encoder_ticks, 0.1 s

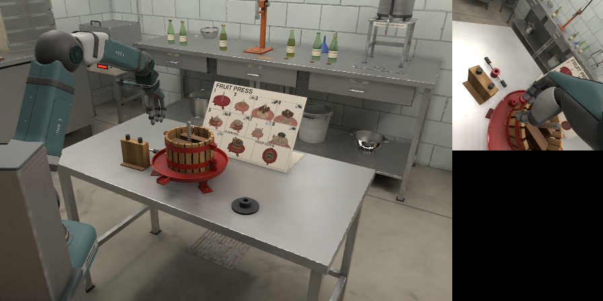R joints 18 23 89 39 -3, 628 -176 219, -14 1 -99, 95 -27 -13, 28, tips 15 25 124, 21 68 126, 4 68 125. Torso joints 518. Base. Camera -632 -428 716, 90 0 -44, 0 -100 1
2258,2312,3058,2489,2008,28,15,25,124,21,68,126,4,68,125,518,0,0,2048

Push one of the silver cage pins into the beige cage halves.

2249,2314,3066,2470,2010,28,15,25,124,21,68,126,4,68,125,518,0,0,2048
